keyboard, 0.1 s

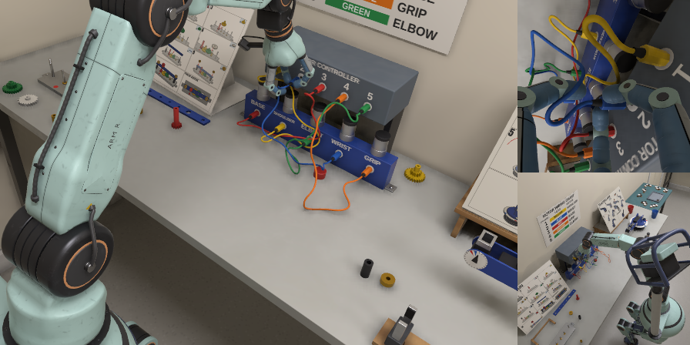R 122 545 993, 30 92 26, 68 -39 62, 20, tips 0 -29 139, 12 1 138, -13 4 138. Base. Camera 729, 5 64 77, 100 -8 0

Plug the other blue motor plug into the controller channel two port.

> d1 f1 w1 j1 x15
